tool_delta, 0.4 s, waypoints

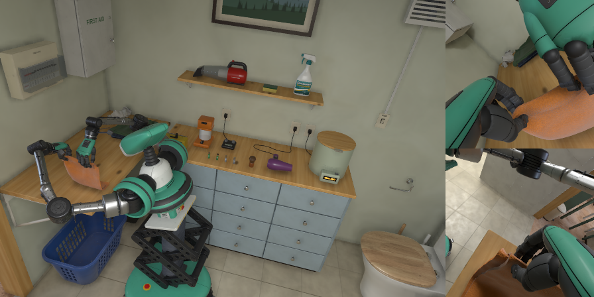R -596 951 1285, 3 100 9, -27 10 -96, 5, tips 16 40 122, 20 61 125, 4 60 125, -13 58 122, -28 57 109. L -735 951 1317, 4 96 28, -17 28 -94, 2, tips 17 -43 122, 21 -61 126, 4 -59 124, -13 -54 122, -28 -56 109. Base. Camera 2011, 5 52 85, 99 -10 0

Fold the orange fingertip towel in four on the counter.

R502529532494500500495t502516494i500488496m500495498r501497499l500500500 L499535527491501500498t500486494i500514495m500505498r500499500l500499500 B500500500
